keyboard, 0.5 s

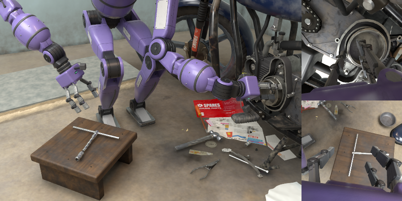R -267 688 1255, 54 83 -14, -38 9 -92, 102. L 506 607 1215, 92 17 34, -36 67 65, 40. Camera 998, 0 48 88, 100 0 0

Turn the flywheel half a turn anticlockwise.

L> x40
